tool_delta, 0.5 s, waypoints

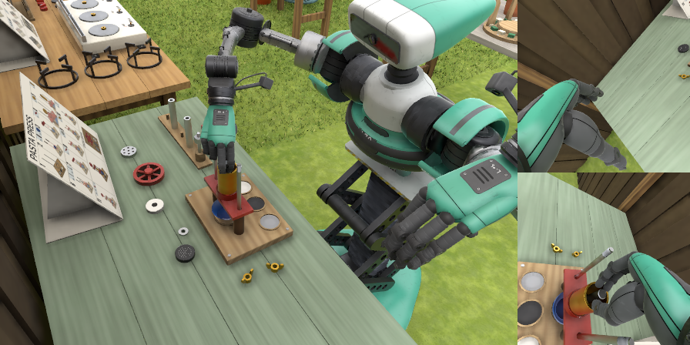R -56 624 726, 0 100 -2, 0 -2 -100, 20, tips 15 29 124, 24 62 125, 6 65 125, -10 42 58, -22 41 54. L 239 407 334, 0 100 0, 97 0 23, 96, tips 15 12 123, 21 -106 124, 4 -106 125, -13 -107 122, -28 -104 102. Base. Camera 1592, 2 67 74, 100 -3 0

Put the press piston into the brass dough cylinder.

R499498452500500500517t499492501i500511501m500507501r500498508l502498506 L500500500 B500500500
